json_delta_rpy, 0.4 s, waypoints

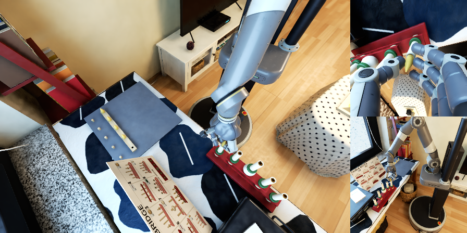R 493 116 185, 4 20 -98, -58 -79 -19, 13, tips 0 -18 176, 30 13 177, 0 18 179, -30 13 177. Base. Camera 792 99 831, -39 -30 -87, -55 83 -4

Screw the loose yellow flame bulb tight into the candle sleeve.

{"arm": {"position": {"x": 0.5, "y": -0.9, "z": -0.8}, "rotation": {"roll": -1.5, "pitch": 8.8, "yaw": -41.7}, "grip": 0.00, "thumb": {"thumb_x": 0.0, "thumb_y": 6.1, "thumb_z": -2.2}, "index": {"index_x": 0.0, "index_y": 0.4, "index_z": 0.1}, "middle": {"middle_x": 0.0, "middle_y": -5.9, "middle_z": -1.9}, "ring": {"ring_x": 0.0, "ring_y": 0.2, "ring_z": -0.3}}, "base": {"forward": 0.1, "left": 0.0, "turn_left": 0.0}}
